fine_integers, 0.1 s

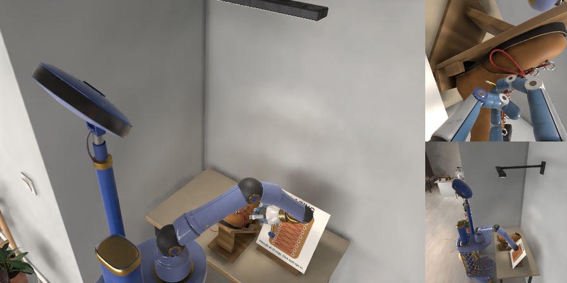R 477 -98 985, -17 86 -49, 0 50 87, 14, tips 0 28 100, 8 3 134, -8 3 133. Base. Camera -517 -618 2174, 65 50 -57, 62 -79 2
47748,-9792,98523,1232,-25909,-14999,1419,0,2800,9965,835,329,13359,-770,315,13312,0,0,0

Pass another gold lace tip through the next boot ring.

47278,-11866,100892,380,-28381,-11962,0,0,2806,9957,623,426,13342,-210,148,12903,-2,-2,0
